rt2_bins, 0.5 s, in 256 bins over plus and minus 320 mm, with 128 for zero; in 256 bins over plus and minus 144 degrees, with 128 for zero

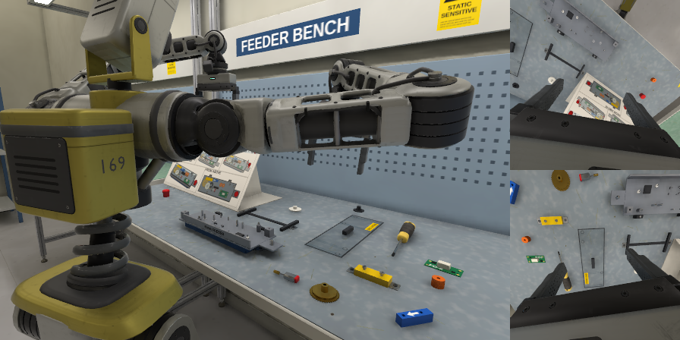R 318 -373 221, 2 9 -100, 16 98 9, 110. L 404 -6 336, 0 0 -100, 0 100 0, 110. Base. Camera -381 -443 343, 91 36 -20, 37 -93 0

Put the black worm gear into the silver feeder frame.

0 139 124 111 134 129 120 0 128 128 128 128 128 128 0 128 128 128
